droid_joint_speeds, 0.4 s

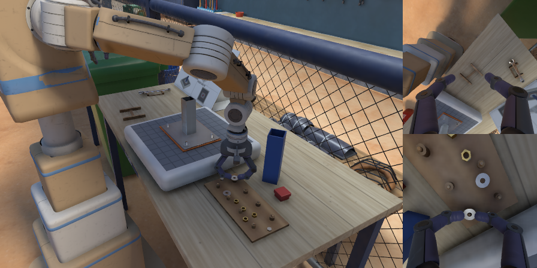R joints 80 50 -118 78 -53 0 -15, 377 -436 18, 0 0 -100, -69 72 0, 17, tips 0 -17 130, 0 16 131. L joints 115 53 -105 134 -83 14 23, 293 310 252, 0 -1 -100, 84 55 0, 57, tips 0 37 146, 0 -36 146. Torso joints 562. Base. Camera -156 -947 599, 54 68 -50, 78 -62 -1

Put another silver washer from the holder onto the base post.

[0.01, 0.00, 0.00, 0.01, -0.01, 0.00, 0.00, 0.98, 0.000, 0.000, 0.000, 0.000, 0.000, 0.000, 0.00, 0.00, 0.00, 0.00, 0.00, 0.00, 0.00, 0.55, 0.000, 0.000, 0.000, 0.000, 0.000, 0.000, 0.000, 0.000, 0.000, 0.000]
